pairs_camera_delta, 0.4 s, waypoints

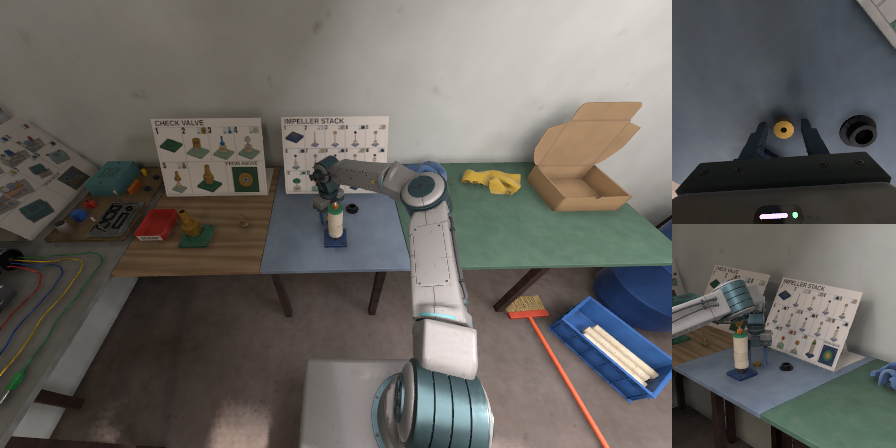R -26 -23 981, 0 67 74, 71 -52 47, 48. Camera 1525, 0 -67 -74

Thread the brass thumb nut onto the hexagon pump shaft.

grip=-48
